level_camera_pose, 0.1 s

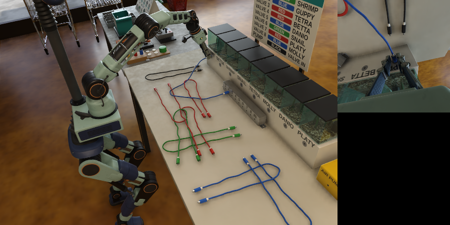R 152 826 1538, 36 92 13, -34 1 94, 22. Base. Camera 929, -7 63 77, 99 10 0
R538706634536592513466501594022 B500500500

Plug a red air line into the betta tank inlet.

R535701630537592511469501595022
